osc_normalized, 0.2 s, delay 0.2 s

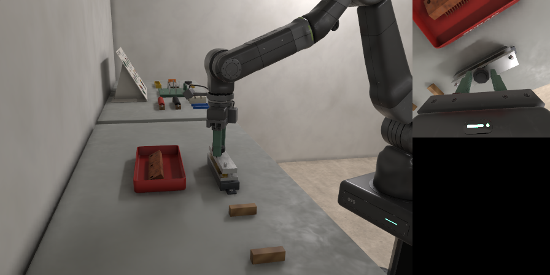R 556 -217 81, -1 0 -100, -66 -75 0, 43. Base. Camera 987 510 391, -45 -84 -31, -88 47 2

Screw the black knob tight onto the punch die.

[0.000, 0.000, 0.000, 0.000, 0.000, 0.000, 0.63, 0.000, 0.000, 0.000]
